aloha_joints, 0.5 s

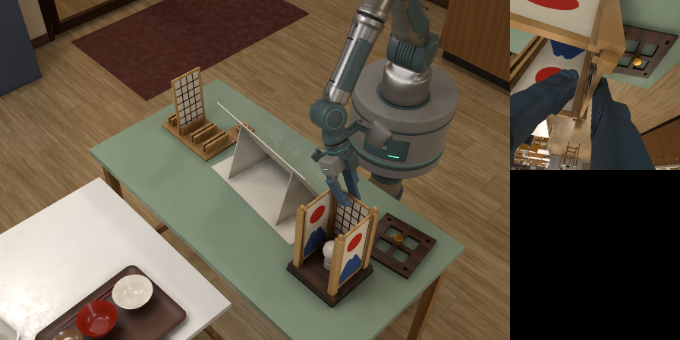R joints 11 28 111 38 44 -109, 558 8 261, 13 42 -90, -93 36 3, 22. Torso joints 282. Base. Camera 1639 244 1467, -63 -31 -71, -43 90 -1
[0.190, 0.496, 1.938, 0.671, 0.769, -1.896, 0.24, 0.282, 0.000, 0.000, 0.000]

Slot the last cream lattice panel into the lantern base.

[0.230, 0.374, 1.944, 0.610, 0.854, -1.798, 0.24, 0.282, 0.000, 0.000, 0.000]
